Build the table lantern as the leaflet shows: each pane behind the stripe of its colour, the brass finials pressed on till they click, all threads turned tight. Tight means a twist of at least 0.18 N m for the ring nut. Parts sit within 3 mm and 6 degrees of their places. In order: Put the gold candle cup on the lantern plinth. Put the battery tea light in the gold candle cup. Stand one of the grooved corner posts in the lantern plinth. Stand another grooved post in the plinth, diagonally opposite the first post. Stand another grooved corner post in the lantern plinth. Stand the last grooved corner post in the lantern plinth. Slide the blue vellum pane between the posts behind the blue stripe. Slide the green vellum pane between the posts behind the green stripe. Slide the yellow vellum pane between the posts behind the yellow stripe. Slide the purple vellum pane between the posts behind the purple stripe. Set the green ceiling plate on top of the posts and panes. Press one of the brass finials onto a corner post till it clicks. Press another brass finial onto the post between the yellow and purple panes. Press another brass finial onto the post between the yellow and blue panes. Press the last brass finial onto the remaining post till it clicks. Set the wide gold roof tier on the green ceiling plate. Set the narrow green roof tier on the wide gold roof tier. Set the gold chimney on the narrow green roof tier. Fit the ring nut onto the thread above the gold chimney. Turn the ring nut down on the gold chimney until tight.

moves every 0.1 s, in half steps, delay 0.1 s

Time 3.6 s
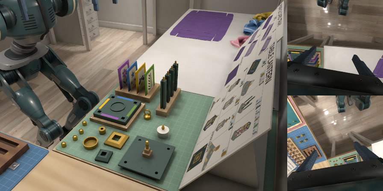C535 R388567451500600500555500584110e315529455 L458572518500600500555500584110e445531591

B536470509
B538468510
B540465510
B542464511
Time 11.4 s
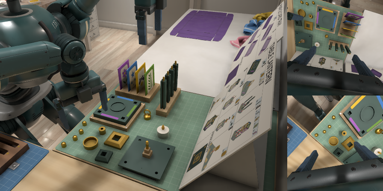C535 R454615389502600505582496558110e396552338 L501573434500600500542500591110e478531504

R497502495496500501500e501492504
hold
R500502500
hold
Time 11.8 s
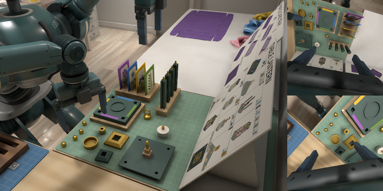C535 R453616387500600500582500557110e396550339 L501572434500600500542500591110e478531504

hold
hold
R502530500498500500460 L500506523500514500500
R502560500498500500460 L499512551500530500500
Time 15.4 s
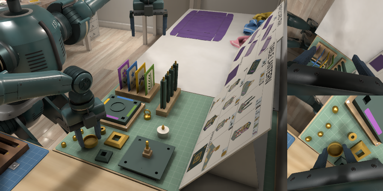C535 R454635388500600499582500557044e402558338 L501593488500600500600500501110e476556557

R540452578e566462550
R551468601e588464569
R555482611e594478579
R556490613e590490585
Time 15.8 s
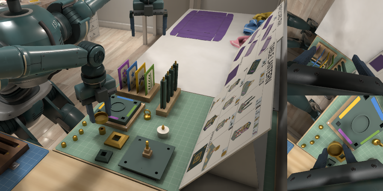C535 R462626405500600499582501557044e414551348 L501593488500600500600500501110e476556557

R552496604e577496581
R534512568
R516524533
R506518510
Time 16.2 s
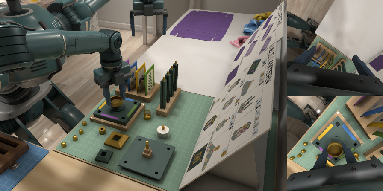C535 R471627424500600499582501557044e430550365 L501593488501600500600499501110e476555557

hold
hold
R500502500
R500506500
R500508500
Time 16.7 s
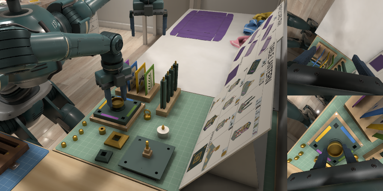C535 R472628425500600500582500557044e431551366 L501593488500600500600500501110e476556557

R500510500
R500510500
R500510500
R500510500500500500510
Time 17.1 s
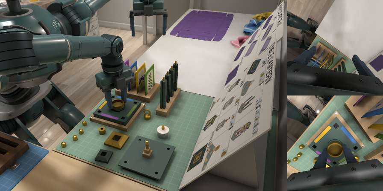C535 R472630425500600499582500557044e432552366 L501593488500600500600500501110e476556557

R500506500500500500509
hold
hold
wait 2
R500478500
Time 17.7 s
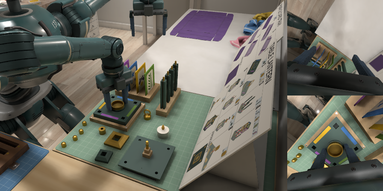C535 R472632425500600499582500557053e432553366 L501593488500600500600500501110e476556557

R505456497
R528452478
R556462456
R575480440
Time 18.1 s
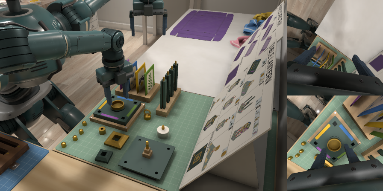C535 R474624423501600499582500557053e430551365 L501593488501600500600499501110e476556557

R583496434e512518503
R584504435
R586502435
R585506433
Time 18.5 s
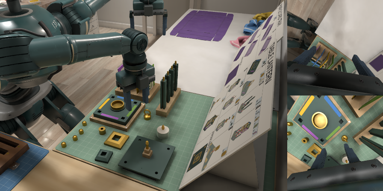C535 R492622409500600500582500557053e433555365 L501593488501600500600499501110e476556557

R580510438
R554520458
R530526479
R513520491
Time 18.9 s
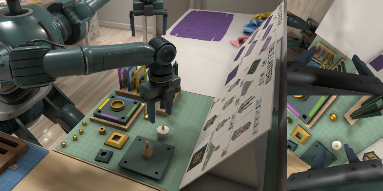C535 R507623398500600500582500557053e438563370 L501593488501600500600499501110e476556557

hold
hold
hold
hold
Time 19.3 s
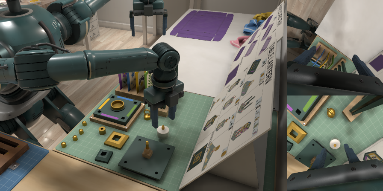C535 R510626396500600500582500557053e439564370 L501593488500600500600499501110e476556557

hold
R500524502
R500546502
R500550500
R500538500
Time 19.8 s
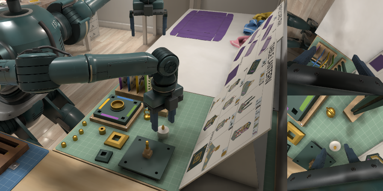C535 R509632396500600500582500557053e440567370 L501593488500600500600500501110e476556557

R500522500
hold
hold
R500500500500500500478
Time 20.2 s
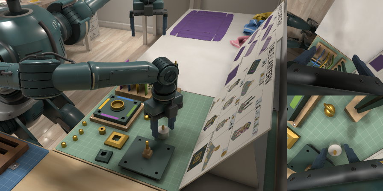C535 R510637396500600500582500557053e440569370 L501593488500600500600500501110e476556557

hold
hold
hold
hold
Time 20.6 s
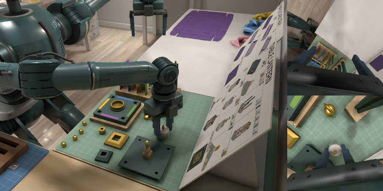C535 R510637396500600500582500557037e440569370 L501593488500600500600500501110e476556557

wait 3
R500476500
R495452503
R472442522e484454492
R446446542
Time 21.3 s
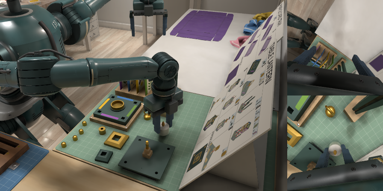C535 R509632396500600500582500557036e440567369 L501593488500600500600500501110e476556557

R426460558
R413476567
R410484570
R410484572e478462497
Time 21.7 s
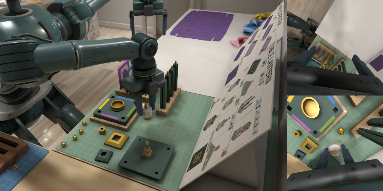C535 R494623408501600499582500557036e433556365 L501593488500600500600500501110e476556557

R412488571e483462504
R418494564
R449510541
R479522517
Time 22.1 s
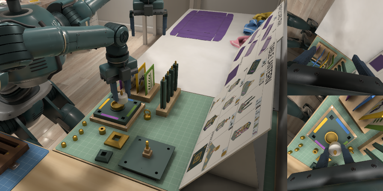C535 R475620422501600499582500557036e429549365 L501593488500600500600500501110e476555557

R495518505
hold
hold
R500502500
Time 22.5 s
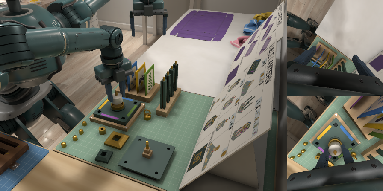C535 R472623425500600500582500557036e430549365 L501593488500600500600500501110e476555557

R500504500
R500508500
R500510500
R500510500
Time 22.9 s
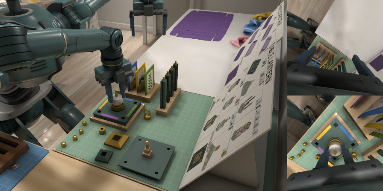C535 R472625425500600499582500557036e430550365 L501593488500600500600500501110e476555557

R500510500
R500510500
R500510500
R500510500
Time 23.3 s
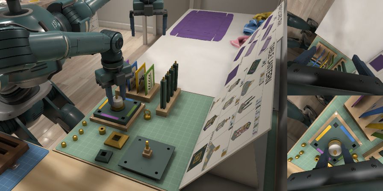C535 R472627425500600500582500557036e431551365 L501593488500600500600500501110e476555557

R500510500
R500508500500500500510
R500506500500500500509
hold
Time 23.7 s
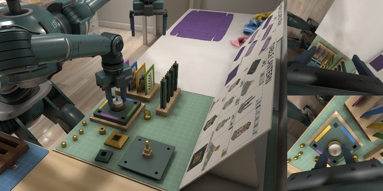C535 R472629425500600500582500557044e431552365 L501593488500600500600500501110e476555557

hold
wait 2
R500474500 L513500481500508500460
R499448498 L528500455500516500460
R493428486500502500500e471464491 L543500428500524500460
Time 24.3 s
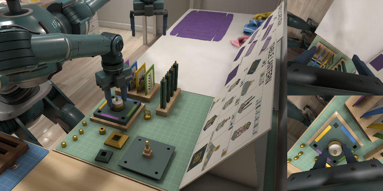C535 R472627425500600500582500557045e431551365 L502593487500600500600500499106e477555555

R485420467500506500500e458462479 L553498412500530500460
R472430439500512500500e439472456 L559498404500532500460
R460454414500518502500e425486438 L560500402499532498460
R455466402500520502500e416494433 L557508403499534498460
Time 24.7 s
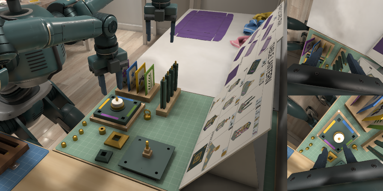C535 R469611417501600499585500553045e422544360 L513592469500600501598501478070e485550537

R453468401500518500500e413502437 L551518414498530500465
R451468399500518500500e407508442 L535536445498520500500
R453468400500520500500 L514544479
R452468403498520501500 L502530499
